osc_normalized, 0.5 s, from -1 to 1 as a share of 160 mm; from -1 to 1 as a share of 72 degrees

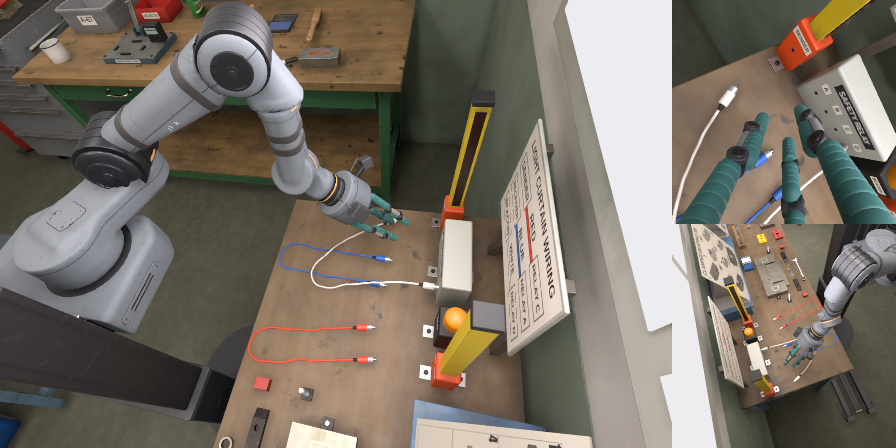R 328 -505 99, 16 -61 -78, 20 -75 63, 38. Base. Camera -110 -546 794, 51 22 -83, 20 -97 -13

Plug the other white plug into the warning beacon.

[0.369, 0.161, -0.261, 0.003, -0.001, 0.109, 0.41, 0.000, 0.000, 0.000]
